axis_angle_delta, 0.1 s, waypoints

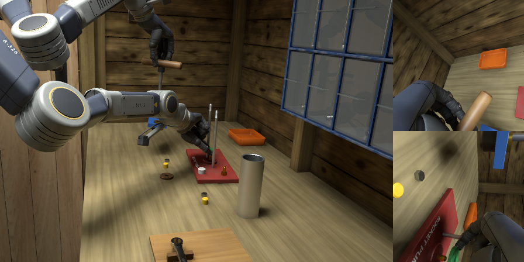R 630 115 56, 74 -1 -67, 2 100 0, 18, tips 15 24 124, 15 69 125, 7 45 63, -10 42 56, -22 41 51. L 498 236 283, 0 0 -100, -71 -71 0, 19, tips 16 -25 125, 21 -64 125, 5 -54 126, -13 -54 122, -28 -57 109. Base. Camera 429 -817 377, 17 95 -27, 99 -16 5

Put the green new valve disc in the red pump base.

right position: 0.5 0.1 -0.1; rotation: 0.51 -0.71 0.47 0.2; gripper: 0.3; thumb: 0.1 0.9 -0.2; index: 0.1 -0.7 -0.1; ring: 0.0 0.0 0.0; little: 0.1 0.0 0.1
left position: 0.0 0.0 0.1; rotation: 0.24 -0.23 -0.94 0.7; gripper: 0.4; thumb: -0.1 -1.2 -0.2; index: 0.1 0.2 0.0; middle: 0.0 1.1 -0.6; ring: 0.0 0.0 0.0; little: 0.0 -0.1 0.0
base: 0.0 0.0 0.0
